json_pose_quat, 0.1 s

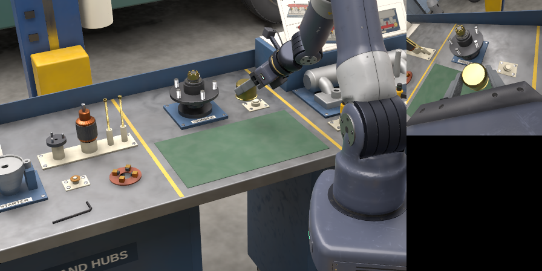R 356 -410 118, 69 -33 -64, -43 -90 0, 54. Base. Camera 181 1178 910, 16 -85 -51, -99 -16 -4
{"arm": {"position": [0.356, -0.410, 0.118], "rotation": [0.092, 0.885, -0.199, 0.411], "gripper": 0.054}, "base": [0.000, 0.000, 0.000]}

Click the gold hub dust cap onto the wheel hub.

{"arm": {"position": [0.397, -0.425, 0.143], "rotation": [0.087, 0.887, -0.182, 0.416], "gripper": 0.045}}
